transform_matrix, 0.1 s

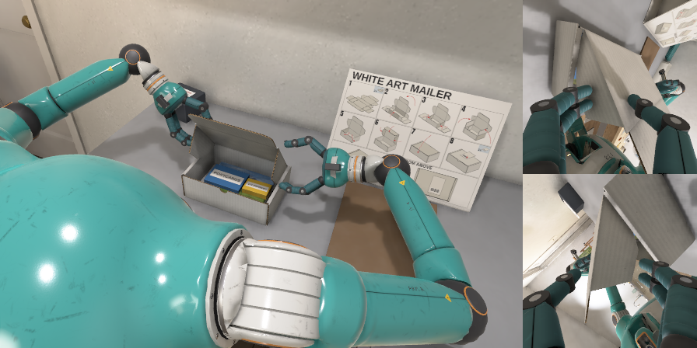R 481 -127 954, 0 96 -29, -63 -22 -74, 82, tips 0 -50 145, 12 49 146, -12 50 147. L 489 115 964, -3 -74 -67, 25 -65 71, 50, tips 0 34 145, 12 -33 146, -12 -33 147. Base. Camera -157 -288 1503, 70 25 -67, 38 -92 5
right matrix: 0.775 -0.632 -0.001 0.481 -0.180 -0.222 0.958 -0.127 -0.605 -0.743 -0.286 0.954; gripper: 0.082; thumb: 0.000 -0.050 0.145; index: 0.012 0.049 0.146; middle: -0.012 0.050 0.147
left matrix: 0.967 0.254 -0.029 0.489 0.149 -0.653 -0.743 0.115 -0.208 0.714 -0.669 0.964; gripper: 0.050; thumb: 0.000 0.034 0.145; index: 0.012 -0.033 0.146; middle: -0.012 -0.033 0.147
base: 0.000 0.000 0.000

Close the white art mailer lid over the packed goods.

right matrix: 0.707 -0.707 0.028 0.478 -0.149 -0.110 0.983 -0.130 -0.691 -0.699 -0.184 0.949; gripper: 0.083; thumb: 0.000 -0.051 0.145; middle: -0.012 0.049 0.147
left matrix: 0.967 0.253 -0.028 0.489 0.149 -0.652 -0.743 0.115 -0.207 0.714 -0.668 0.964; gripper: 0.048; thumb: 0.000 0.033 0.145; middle: -0.012 -0.032 0.147
